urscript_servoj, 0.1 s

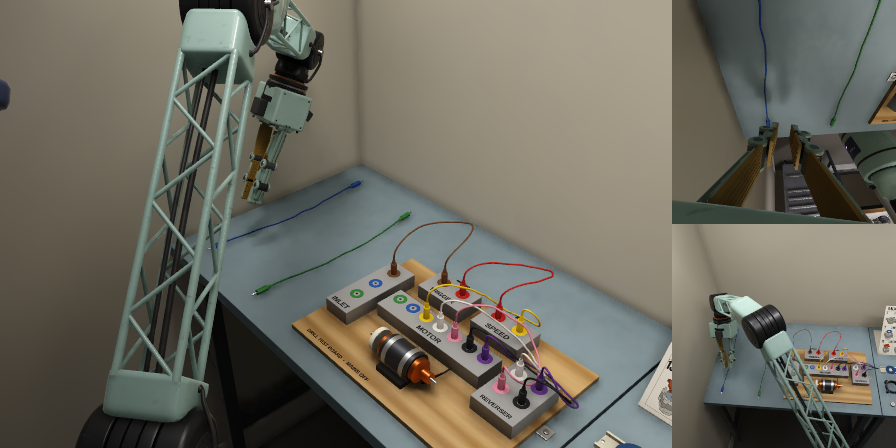R joints 49 46 76 17 85 46, 615 -521 133, -6 51 -86, -98 13 15, 24. Torso joints 28. Camera -551 133 897, 67 -51 -55, -62 -78 -4
servoj([0.8517, 0.7961, 1.3192, 0.2917, 1.4906, 0.7974])
rq_move(221)
set_torso([0.028])

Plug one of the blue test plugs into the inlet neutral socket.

servoj([0.8603, 0.8824, 1.2636, 0.4098, 1.5380, 0.6115])
